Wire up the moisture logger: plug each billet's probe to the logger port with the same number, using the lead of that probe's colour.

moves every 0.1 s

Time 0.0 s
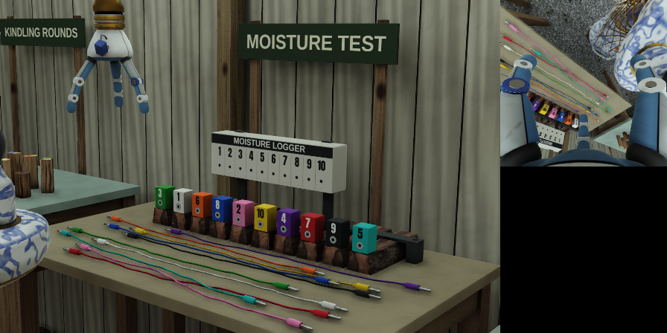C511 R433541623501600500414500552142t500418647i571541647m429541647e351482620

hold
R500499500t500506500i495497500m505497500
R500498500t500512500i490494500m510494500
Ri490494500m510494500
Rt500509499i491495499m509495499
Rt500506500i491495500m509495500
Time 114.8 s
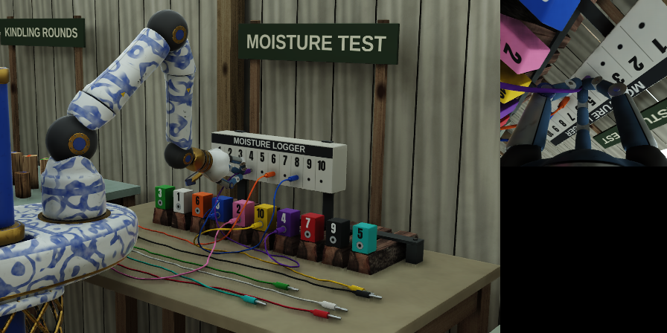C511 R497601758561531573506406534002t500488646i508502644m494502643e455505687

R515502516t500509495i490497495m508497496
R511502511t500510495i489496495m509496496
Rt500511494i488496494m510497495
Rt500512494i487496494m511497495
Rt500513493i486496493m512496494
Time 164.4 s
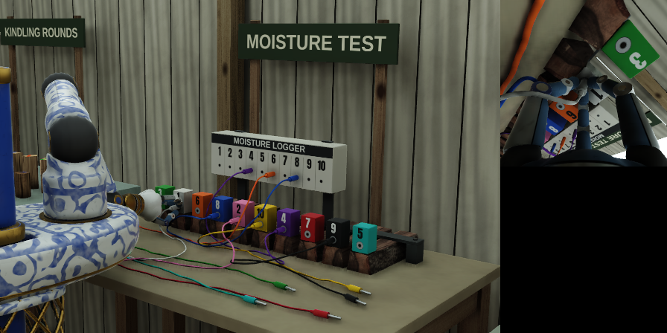C511 R448633783563521575500404527017t500483646i514508646m486508646e380544733

R494500492t500495501m494504502
R491500490i502501500m498501500
R490499488i500499500
R493498485498500501500i499499500
R496495482495500504500
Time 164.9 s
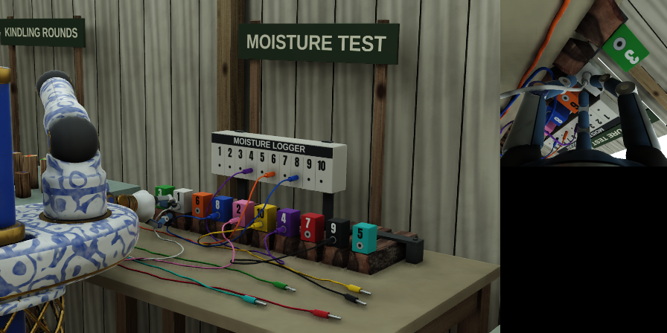C511 R444633777562524575501404529024t500479647i517509647m483510646e377542731

R499487483491500508500t500501500
R499479484488500509500
R494475488487496505500t500502500
R487476494488492500500
R479480503488489497500
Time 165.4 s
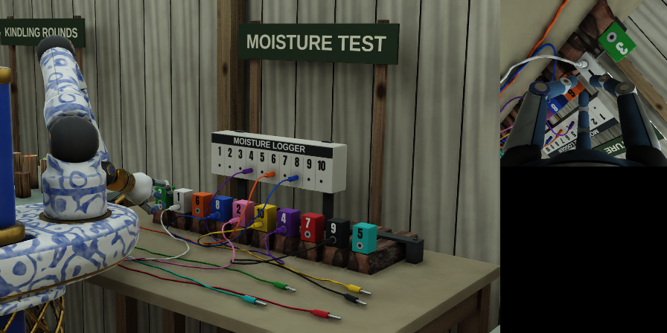C511 R440622771554543572505413549023t500481647i517509647m483510646e381520722

R476485510487488496500
R475490515487487496500
R476494517487486496500
R478497518486486496500
R480499518486487496500
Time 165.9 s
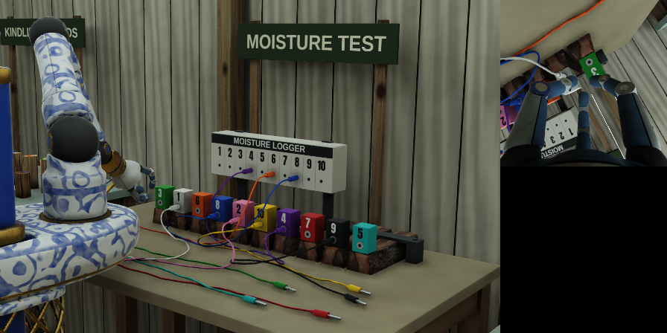C511 R427619780540558571485428567022t500481647i517509647m483510646e379508712

R481500518486487497500
R482501518486487497500
R484501517486486497500
R484502517486486498500
R485503516486487498500
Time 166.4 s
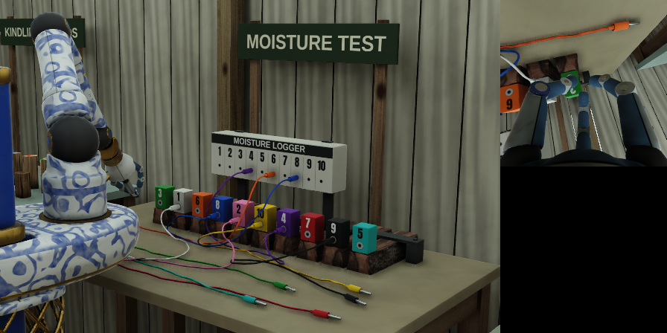C511 R417621789527573562464448577022t500481647i517509647m483510646e381506710

R485503516486487498500
R485503516486486499500
R487503516487486499500
R487504516487486499500
R487504516487486499500
